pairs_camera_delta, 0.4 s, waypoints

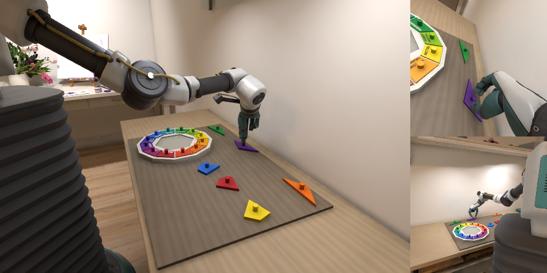R 142 4 878, 3 92 40, 14 -39 91, 22, tips 15 28 124, 23 65 125, 6 66 125, -10 40 66, -21 39 60. Base. Camera 407, -3 -92 -39

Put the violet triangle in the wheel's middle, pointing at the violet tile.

position x=+3 y=+18 z=+11 rotation rx=+0.0 ry=+0.4 rz=+0.2 grip=-9 thumb thumb_x=+0 thumb_y=+5 thumb_z=+0 index index_x=+0 index_y=-5 index_z=+0 middle middle_x=+0 middle_y=-5 middle_z=+0 little little_x=+0 little_y=+0 little_z=+0 | base forward=+0 left=+0 turn_left=+0.0
